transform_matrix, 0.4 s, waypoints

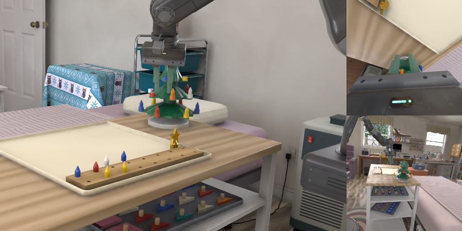R 552 225 946, 17 -19 -97, 73 69 0, 22. Base. Camera -381 1074 1158, 70 -67 -22, -68 -73 6
matrix: -0.664 0.727 0.173 0.552 0.703 0.686 -0.188 0.225 -0.255 -0.003 -0.967 0.946; gripper: 0.022
base: 0.000 0.000 0.000

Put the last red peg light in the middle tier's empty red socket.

matrix: -0.449 0.886 0.113 0.489 0.860 0.463 -0.216 0.357 -0.244 0.000 -0.970 0.923
